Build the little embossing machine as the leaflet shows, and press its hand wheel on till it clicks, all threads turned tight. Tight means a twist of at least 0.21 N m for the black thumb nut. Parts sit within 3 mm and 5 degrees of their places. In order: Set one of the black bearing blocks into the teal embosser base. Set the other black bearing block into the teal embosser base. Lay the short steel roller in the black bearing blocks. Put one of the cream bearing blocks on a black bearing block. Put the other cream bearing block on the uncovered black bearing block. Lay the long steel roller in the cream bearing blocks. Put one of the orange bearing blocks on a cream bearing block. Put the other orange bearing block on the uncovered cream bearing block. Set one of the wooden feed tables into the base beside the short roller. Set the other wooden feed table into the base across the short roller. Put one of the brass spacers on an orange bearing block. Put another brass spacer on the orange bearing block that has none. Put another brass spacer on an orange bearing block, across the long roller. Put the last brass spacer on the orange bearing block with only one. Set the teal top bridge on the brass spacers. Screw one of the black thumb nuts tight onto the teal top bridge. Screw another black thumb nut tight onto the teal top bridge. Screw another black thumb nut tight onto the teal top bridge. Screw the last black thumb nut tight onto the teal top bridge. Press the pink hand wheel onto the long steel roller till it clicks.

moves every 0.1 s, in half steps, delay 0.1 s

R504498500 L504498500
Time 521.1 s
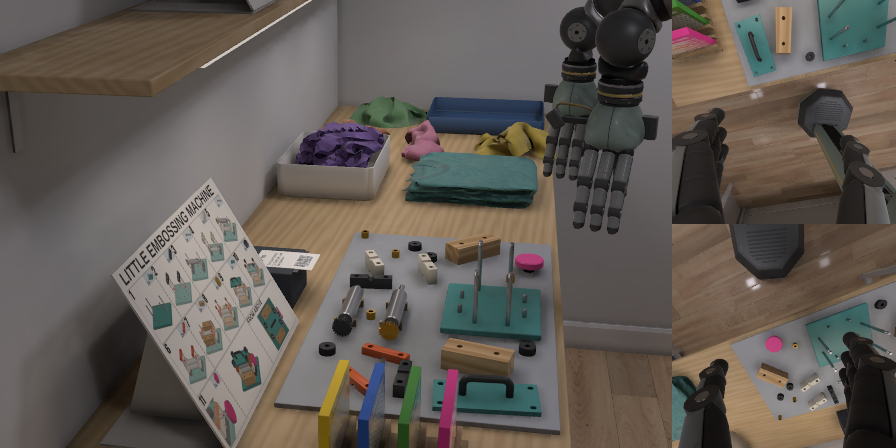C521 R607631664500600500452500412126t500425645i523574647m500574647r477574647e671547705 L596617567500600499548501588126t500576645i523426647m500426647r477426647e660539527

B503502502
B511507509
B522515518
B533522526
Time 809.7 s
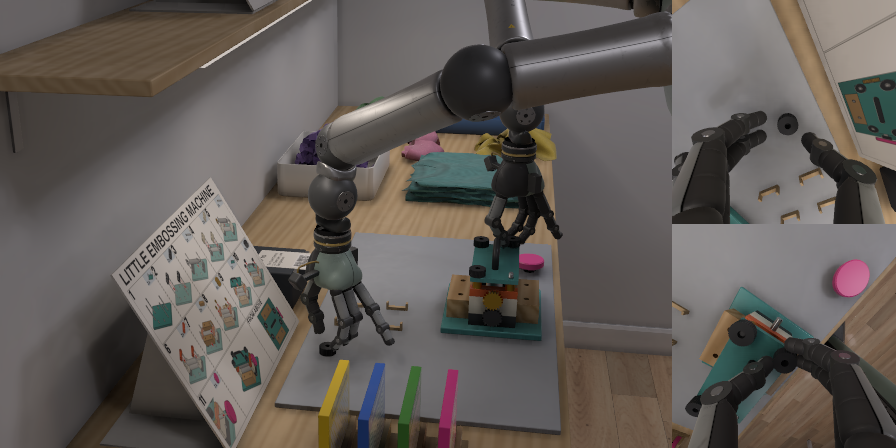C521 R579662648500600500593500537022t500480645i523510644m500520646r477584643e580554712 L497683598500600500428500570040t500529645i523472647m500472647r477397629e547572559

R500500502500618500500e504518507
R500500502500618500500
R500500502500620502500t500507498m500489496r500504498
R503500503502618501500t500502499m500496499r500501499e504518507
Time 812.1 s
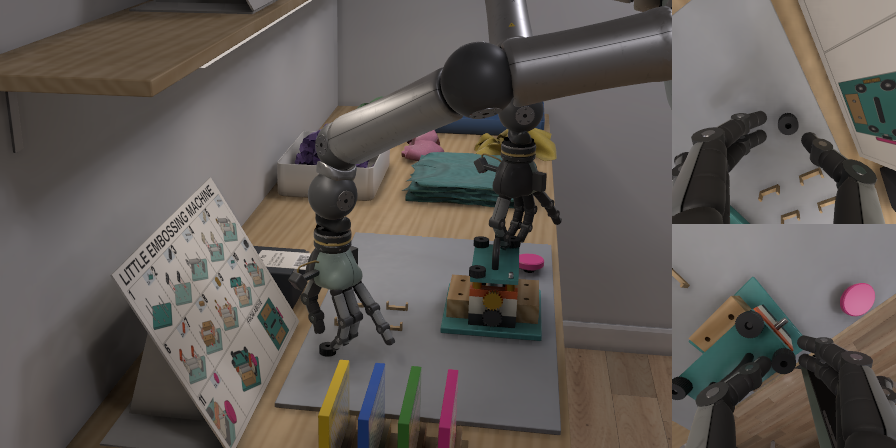C521 R580662648500600500565500576031t500476645i523524646m500524647r477602629e579547708 L497683598500600500428500570040t500529645i523472647m500472647r477397629e548571560

R504498499500382500500t500504500i500495500m500494500
R504498499500398500500t500504500i500496500m500499499 L502496500
R502500501500482500500t500502499i500499499m500495498r500499501
R500500500500570500500t500505498i500496498m500491497r500496503e501512512
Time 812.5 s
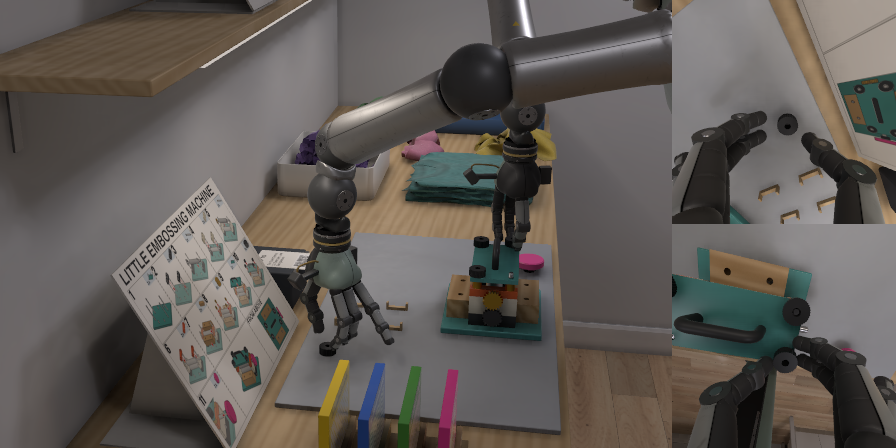C521 R580663648500600501485499599025t500479645i523518646m500522648r477603629e579542704 L497683598500600500428500570040t500529645i523472647m500472647r477397629e547572559

R500500500500612500500t500509496i500494497m500488496r500494505
R500500500500618500500t500510496i500494498r500494505
R500498500500618502500r500494505e504522516
R500498502500620502500r500494505
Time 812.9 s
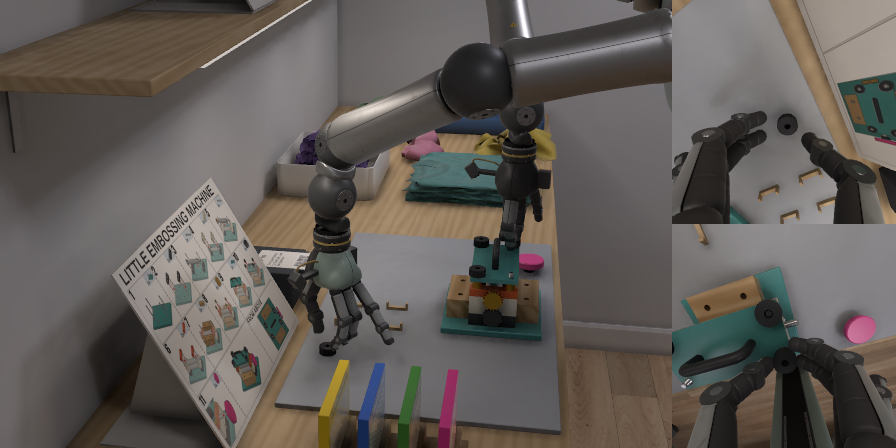C521 R580663648500600500551500586022t500480644i523513644m500520647r477598633e579547707 L497683598500600500428500570040t500529645i523472647m500472647r477397629e547572559

R500498502500618502500m500488497r500493505
R500498502500618500500i500499500r500493504
R501500504500618500500r500493504e506522515
R503498503500618500500t500510497r500493504
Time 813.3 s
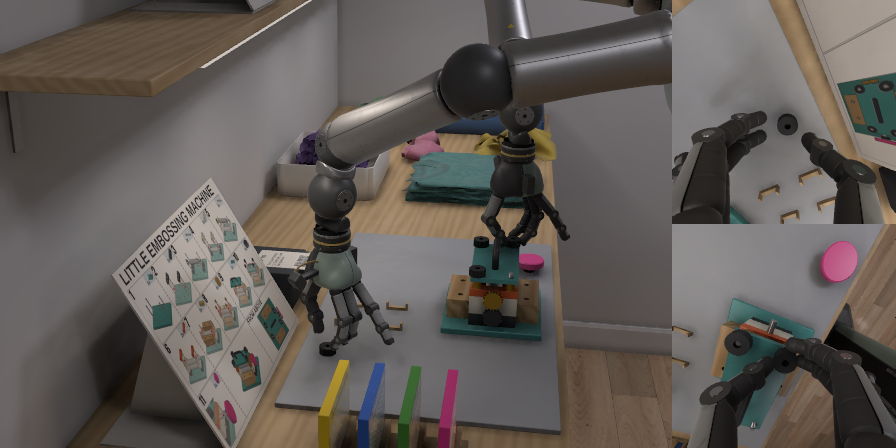C521 R579663648500600500599500514022t500480644i523511644m500520647r477590639e580552711 L497683598500600500428500570040t500529645i523472647m500472647r477397629e547572559

R503498503502618500500r500493504
R503500503502620500500t500507498m500491497r500496502e502522510
R505498503500618502500t500502499m500497499r500501499
R505498503500600502500t500499500m500501500r500505497
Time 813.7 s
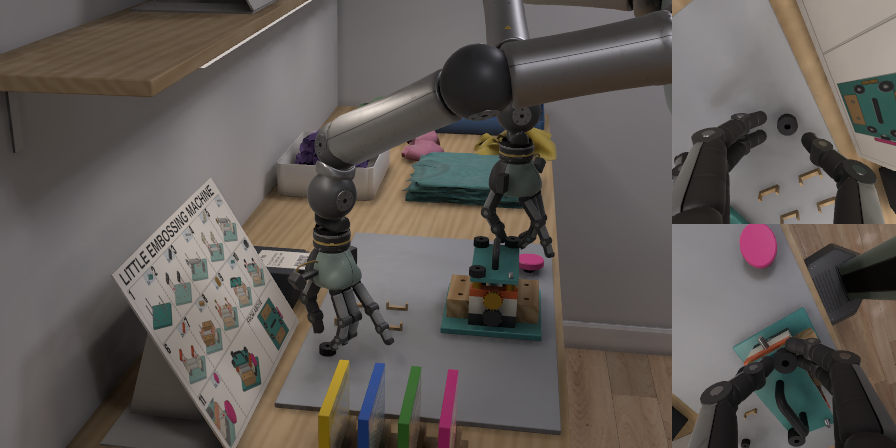C521 R579663648501600500573499431022t500481644i523511644m500521647r477582643e581556713 L497683598500600500428500570040t500529645i523472647m500472647r477397629e547571559

R504498501500518500500i500501500e498500500
R502498500500430500500t500499500i500502500m500501500
R501498498500392500500t500499500
R501498498500382500500t500496500i500504501m500502500e494480485
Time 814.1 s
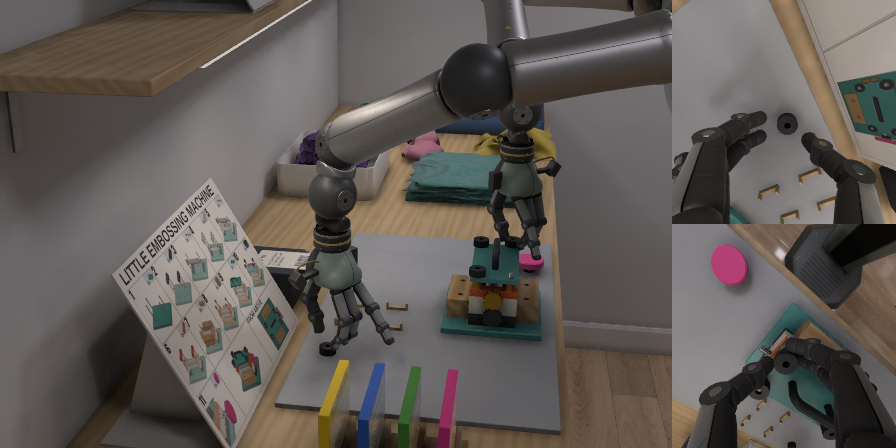C521 R579663649500600500560500420026t500479644i523511644m500523647r477587640e581557714 L497683598500600500428500570040t500529645i523472647m500472647r477397629e547572559

R501498498500380500500i500504500
R503498497500380500500i500503500e494478485
R504498499500382500500i500506501r500506496
R504498499498382499500i500507502m500500499r500510494e497476488
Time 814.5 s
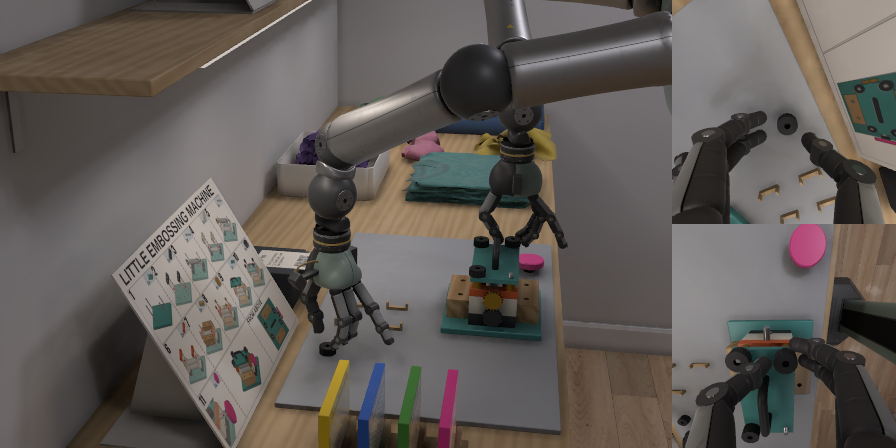C521 R579663648500600501600500497031t500476644i523515644m500525647r477587640e580552711 L497683598500600500428500570040t500529645i523472647m500472647r477397629e547572559

R504498499498380499500t500499500i500507502r500512492
R504500499500382500500t500500501i500502502m500496500r500511492
R503500497500382500500t500503501i500497501m500495500e495478481
R504498499500382500500m500495500
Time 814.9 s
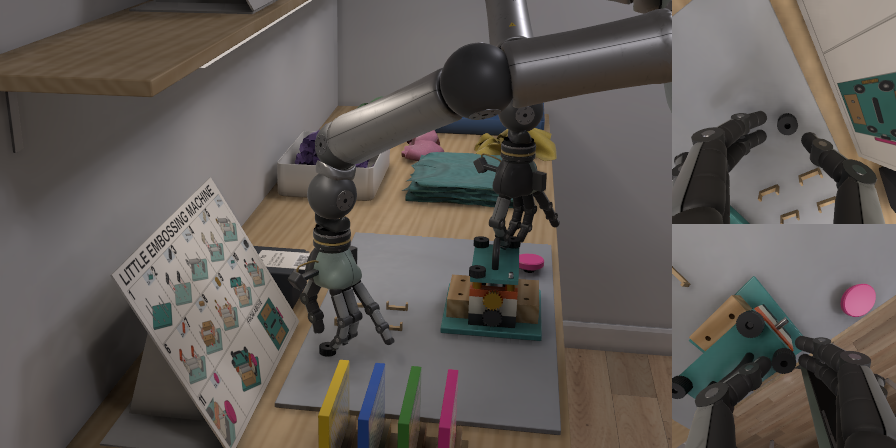C521 R579663648500600500564500576030t500476644i523522646m500524647r477599632e579547708 L497683598500600500428500570040t500529645i523472647m500472647r477397629e547572559

R504498501500380500500t500505500i500495500m500494500
R504500501500390498500t500505500m500499500e497478488
R502500500500432498500t500503499m500496499
R500500500498476500500t500507497i500496498m500493497r500498502
